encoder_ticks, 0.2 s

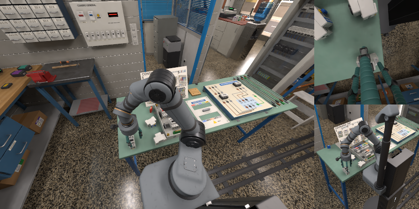R joints 33 -92 26 117 -11 43 110, 362 197 60, 0 0 -100, -88 -48 0, 77. Torso joints 761. Base. Camera 16 145 734, 65 -21 -73, -30 -95 0
2418,1006,2346,3376,1921,2534,3294,77,761,0,0,2048

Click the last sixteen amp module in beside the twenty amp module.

2418,1006,2346,3376,1920,2535,3294,40,761,0,0,2048
